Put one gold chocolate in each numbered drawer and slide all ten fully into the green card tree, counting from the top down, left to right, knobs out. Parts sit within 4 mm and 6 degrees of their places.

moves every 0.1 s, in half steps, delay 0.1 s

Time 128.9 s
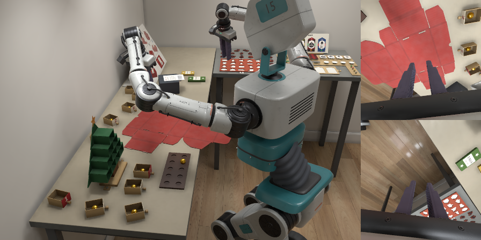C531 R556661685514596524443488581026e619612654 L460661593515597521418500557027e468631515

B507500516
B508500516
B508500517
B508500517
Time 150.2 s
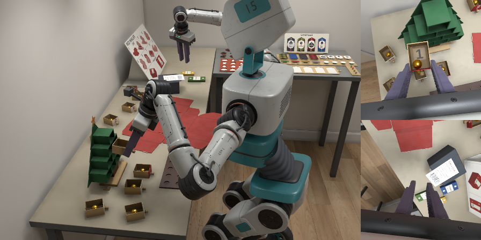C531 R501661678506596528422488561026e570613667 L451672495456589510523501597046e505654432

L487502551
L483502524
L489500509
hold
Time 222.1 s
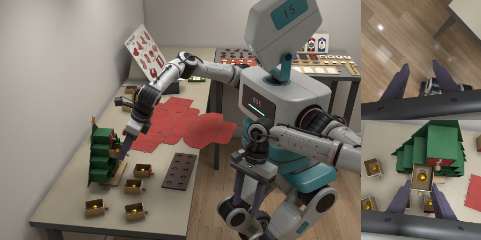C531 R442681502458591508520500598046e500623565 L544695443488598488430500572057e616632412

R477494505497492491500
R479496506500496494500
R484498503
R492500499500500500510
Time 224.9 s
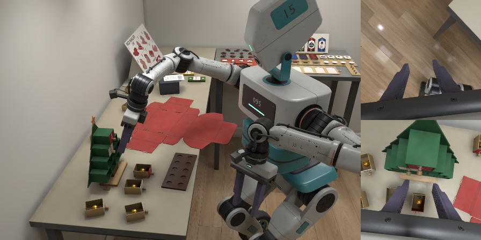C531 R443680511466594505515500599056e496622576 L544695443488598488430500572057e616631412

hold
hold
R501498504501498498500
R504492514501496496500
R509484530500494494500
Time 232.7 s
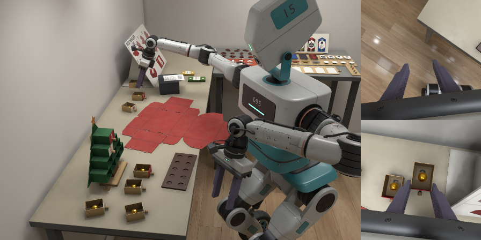C531 R438699691465594505514500599046e532651668 L524696454481597488446500584057e597625416

R539470410500502500500 L400506557497530509500e418494536
R526480399 L400506557497530509500e421498539
R518488392497500501500 L403506556497530509500e427502541
R512494390497500501500 L408506553497528509500e433508541
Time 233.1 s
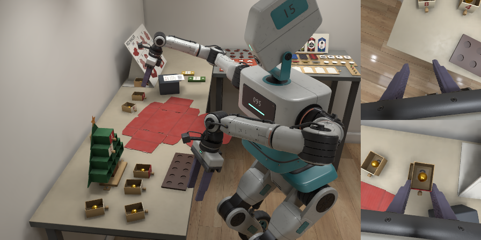C531 R447692673464593507516499599046e542654671 L503698467473596490466500594057e578623424

R511496387 L424504544499524508500e449510533
R509498387500500500500 L445502530500516506500
R508496389 L470500515499510504500
R509496391497502501500 L490500505499504502500
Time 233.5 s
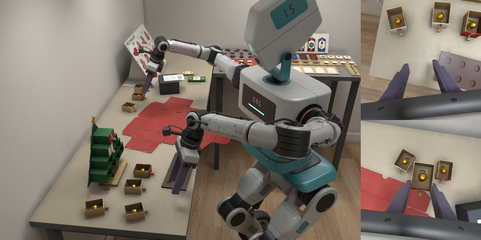C531 R449690649462592507517499599046e540653671 L487699476467594494483500599057e566624432

R510496389497502501500
R510496389
R507496391499500502500
R507496391
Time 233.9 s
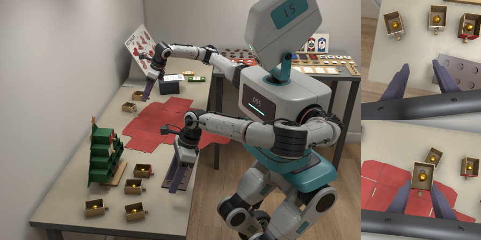C531 R451689625461592508518499598046e531651667 L486699477466594495485500599057e565625433

R509496391
R509494391499500502500e434474450
R509494393499502502500e436470447
R509494393e434474438
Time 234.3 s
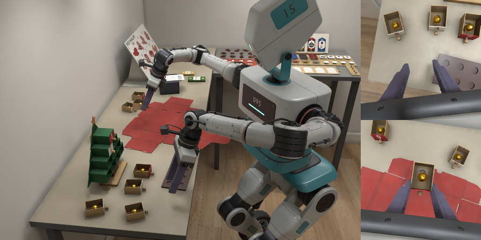C531 R453688601460591508519499598046e517647658 L486699477466594494485500599057e565625432

R509498393e435478430
R509496393499500502500e440474423
R509494391499502504500
R509494391
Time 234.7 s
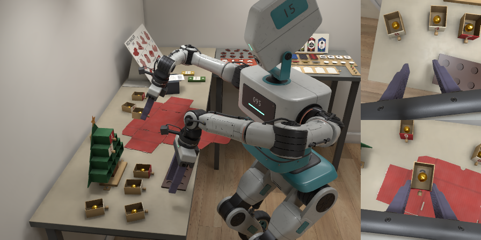C531 R455687578459591509520499598046e503641643 L485699477466594494485500599057e565624433

R507496393499500502500
R507496393499500502500e462480399
R509494391e471478397
R509494391499500502500e479482400
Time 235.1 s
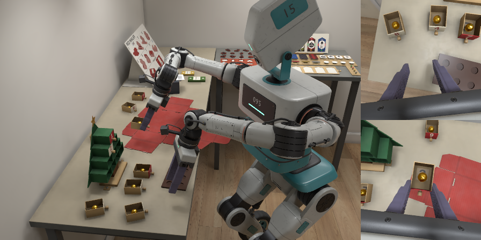C531 R457686554458590509521500598046e492637622 L486699477466594494485500599057e565625433

R507494393
R504494394499502502500
R499492398499502504500
R490490410
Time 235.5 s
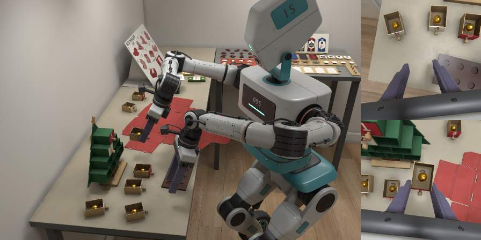C531 R459685531458590510522499597046e489633598 L486699477466594494485500599057e565625433

R477486431
R460484455499500502500
R458488475
R463494492
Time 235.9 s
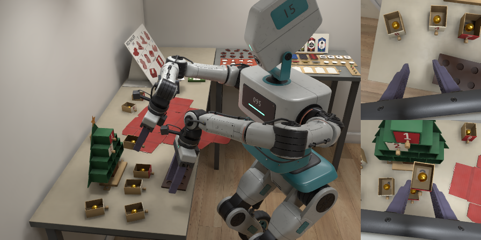C531 R454682515457590511523499597046e491632582 L486699477466594494485500599057e565625433

R475498500
R487498500e501494503
hold
R500500500499500502500
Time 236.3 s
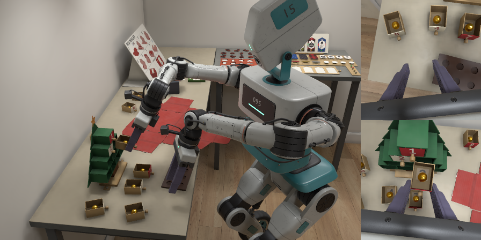C531 R448681514456589511523500597046e492632580 L486699477466594495485500599057e565625432

hold
hold
R497498501
R494496504
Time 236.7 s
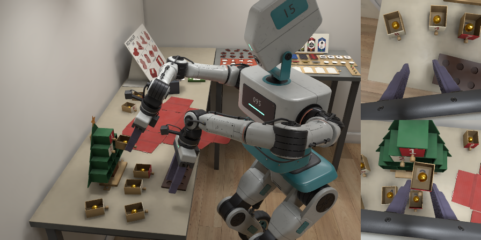C531 R448681514456589510523500597046e492632580 L486699477466594495485500599057e565625432

R493500502499500502500
R492504499
R491508497
R490506499501498498500
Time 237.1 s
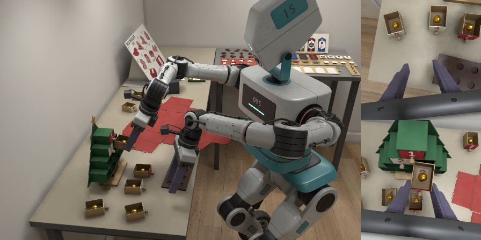C531 R447681514455589510523501597046e491632580 L486699477466594495485500599057e565625432

R489500502499496496500
R485494508497492491496
R482492509498490487509
R478492508498490487500
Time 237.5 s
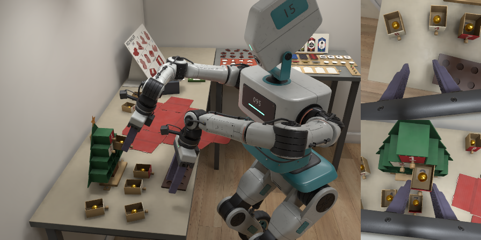C531 R444681515458590508520500598046e491633581 L486699477466594495485500599057e565625432

R477494507499494491500
R477496505497496495500
R484498503499498497500
R491500501501500498510
